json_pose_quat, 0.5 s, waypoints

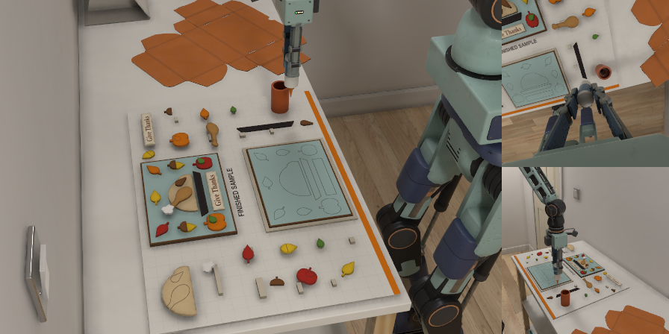R 372 -203 177, 0 0 -100, -1 -100 0, 30. Base. Camera 711 1060 1018, -14 -74 -66, -98 20 -1
{"arm": {"position": [0.372, -0.203, 0.177], "rotation": [0.001, 1.000, -0.004, 0.002], "gripper": 0.030}, "base": [0.000, 0.000, 0.000]}

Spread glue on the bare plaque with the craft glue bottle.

{"arm": {"position": [0.355, -0.097, 0.137], "rotation": [-0.004, 1.000, -0.004, 0.000], "gripper": 0.026}}
